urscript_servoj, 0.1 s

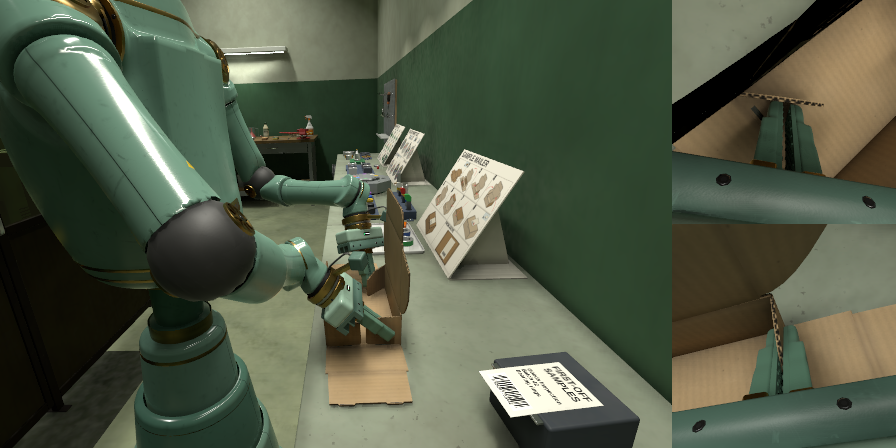R joints 45 28 -102 98 13 -87 131, 422 -107 32, 76 -1 -65, -2 -100 -1, 2. L joints 14 18 -33 94 63 -87 8, 405 87 33, 17 -42 -89, -76 -64 16, 5. Torso joints 482. Base. Camera 357 -666 419, -3 95 -31, 100 2 -3
servoj([0.7912, 0.4813, -1.7873, 1.7100, 0.2260, -1.5141, 2.2934]) # right
rq_move(250) # right
servoj([0.2494, 0.3057, -0.5725, 1.6362, 1.0937, -1.5125, 0.1402]) # left
rq_move(244) # left
set_torso([0.482])
set_base([0.000, 0.000, 0.0000])

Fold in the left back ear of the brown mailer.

servoj([0.7879, 0.4743, -1.7941, 1.6964, 0.2176, -1.5090, 2.2924]) # right
rq_move(255) # right
servoj([0.2715, 0.1763, -0.6061, 1.6178, 0.8266, -1.6214, 0.5208]) # left
rq_move(238) # left
